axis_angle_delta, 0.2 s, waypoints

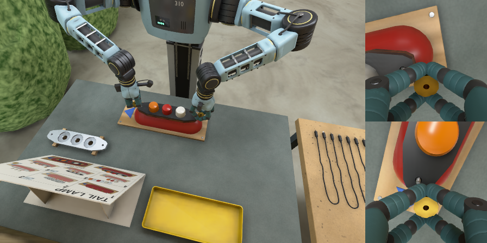R 447 -65 939, 0 0 -100, 90 44 0, 0, tips 19 -5 130, 19 7 130, -19 5 130, -19 -6 131. L 418 222 936, 0 -1 -100, 15 99 -1, 0, tips 19 6 130, 19 -6 130, -19 -6 131, -19 5 130. Base. Camera 854 265 1570, -51 -14 -85, -29 96 1

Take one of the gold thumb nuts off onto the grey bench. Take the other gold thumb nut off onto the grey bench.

right position: 2.2 -1.4 -0.9; rotation: 0.00 -0.01 -1.00 33.3; thumb: 0.0 0.7 -0.3; index: 0.0 -1.3 -0.6; middle: 0.0 -1.2 -0.6; ring: 0.0 1.3 -0.7
left position: 1.6 5.5 -2.7; rotation: 0.02 -0.01 -1.00 23.0; thumb: 0.0 -0.7 -0.3; index: 0.0 1.2 -0.6; middle: 0.0 1.4 -0.7; ring: 0.0 -1.1 -0.5
base: 0.0 0.0 0.0
